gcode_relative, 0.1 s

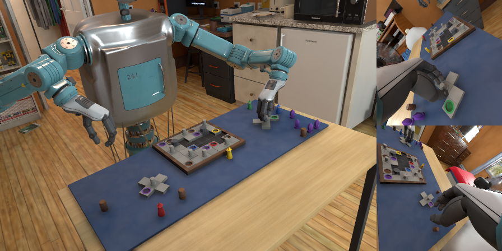R 511 -310 948, -1 0 -100, 79 61 0, 21, tips 15 29 124, 24 64 125, 6 65 125. L 574 282 820, 0 0 -100, -28 96 0, 24, tips 15 -27 124, 24 -66 125, 7 -66 125. Base. Camera 1234 -482 1341, -74 47 -48, 58 81 -11

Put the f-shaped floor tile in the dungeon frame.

T1 G91 G1 X0.0 Y0.0 Z0.0 A0.0 B0.0 C0.0 S21.1
T2 G91 G1 X0.1 Y0.0 Z-0.5 A0.0 B0.0 C0.0 S23.8
